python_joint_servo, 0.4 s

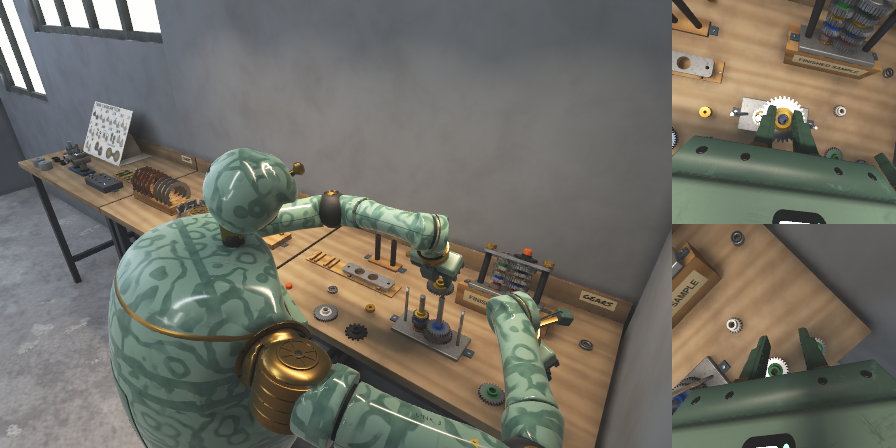R joints 83 54 -75 104 83 -93 -93, 593 -293 958, 50 -7 -86, -14 -99 0, 41. L joints 96 -2 -79 80 105 -133 -36, 556 -34 1033, 45 19 -87, 36 -93 -1, 22. Torso joints 296. Base. Camera -52 -618 1648, 42 76 -49, 87 -49 -2
right.servo_j([1.448, 0.934, -1.318, 1.816, 1.451, -1.617, -1.628])
right.gripper.move(0.041)
left.servo_j([1.684, -0.031, -1.383, 1.391, 1.830, -2.323, -0.623])
left.gripper.move(0.022)
torso.move(0.296)
base.move(0.000, 0.000, 0.000)

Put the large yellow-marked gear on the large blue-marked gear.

right.servo_j([1.447, 0.937, -1.317, 1.819, 1.451, -1.616, -1.628])
left.servo_j([1.668, -0.068, -1.389, 1.361, 1.796, -2.303, -0.629])
left.gripper.move(0.001)
